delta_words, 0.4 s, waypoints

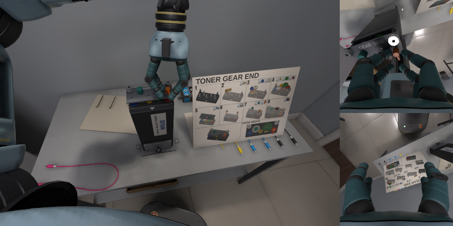R 319 100 162, 0 100 0, -97 0 25, 112, tips 19 -66 131, 19 66 131, -19 66 131, -19 -66 131. L -7 255 264, -6 94 -32, 99 0 -16, 17, tips 19 17 131, 19 -16 130, -19 -13 131, -19 13 131. Base. Camera 596, 0 79 61, 100 0 0

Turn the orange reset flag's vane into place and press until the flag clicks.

R right 0 L up 3 open 8t500502500i500494501m500495500r500505500 B500500500
